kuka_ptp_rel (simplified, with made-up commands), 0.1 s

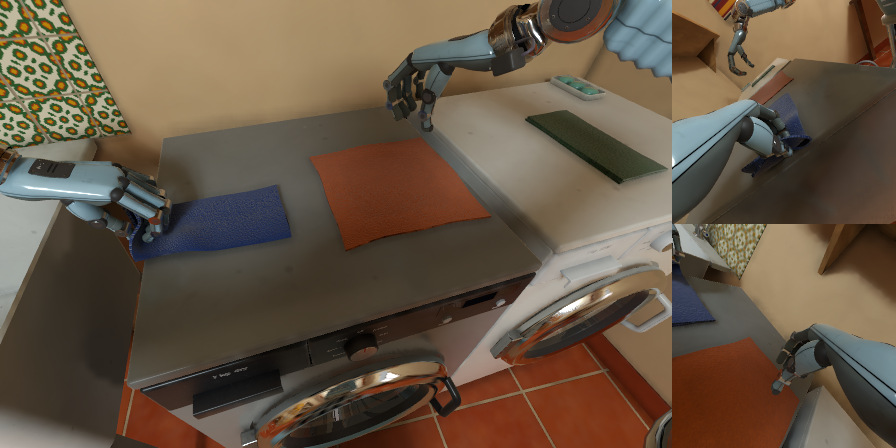R joints 47 91 -21 107 90 -54 10, 584 -291 143, 0 0 -100, 92 39 0, 37, tips 16 62 127, 25 116 127, 7 116 127, -11 117 122, -28 119 106. L joints 67 65 -47 73 127 -78 -76, 565 181 27, 0 -2 -100, 3 100 -2, 5, tips 17 -82 125, 24 -103 127, 7 -105 127, -11 -100 122, -27 -103 106. Torso joints 285. Camera 160 -24 391, 66 -20 -72, -29 -96 0

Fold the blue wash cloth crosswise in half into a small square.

R: GRIP(37.8)
L: GRIP(0.0)
L: SET_middle({middle_x 0.1, middle_y 1.2, middle_z -0.1})
